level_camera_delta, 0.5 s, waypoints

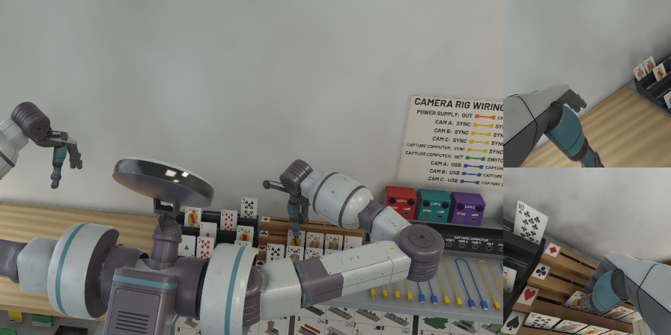R 192 1008 1595, 1 98 -21, 35 20 92, 0, tips 21 49 154, 25 65 155, 9 54 86. L -563 812 1586, 0 100 0, -20 0 -98, 119, tips 21 14 152, 30 -130 154, 6 -130 154. Camera 1117, 2 44 90, 100 -4 0

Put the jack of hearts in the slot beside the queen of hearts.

R500504499t501504499i500498499m500500500 L500500500
